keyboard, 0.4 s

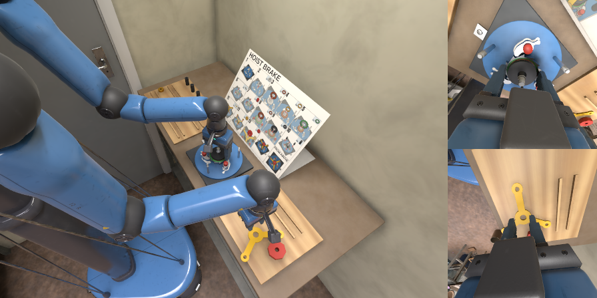R 81 711 256, 0 100 0, 87 0 50, 30. L -30 733 529, 0 100 0, 88 0 -48, 67. Base. Camera 790, -1 80 60, 100 1 0

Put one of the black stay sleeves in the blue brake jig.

L> a5 r45 w18 e2
